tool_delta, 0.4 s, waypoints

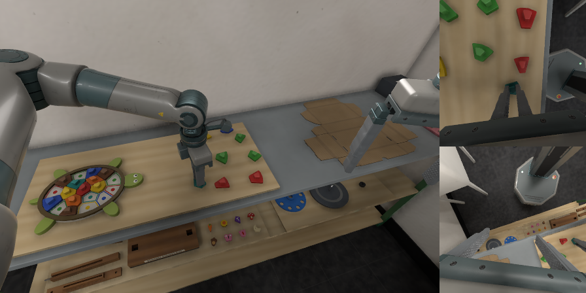R 314 308 246, 0 100 0, -98 0 20, 128. L -65 536 396, 0 100 0, 41 0 -91, 17. Base. Camera 570, 0 71 71, 100 0 0

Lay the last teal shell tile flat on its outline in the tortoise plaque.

R500500500500500500500 L482496456500500512483 B499500500
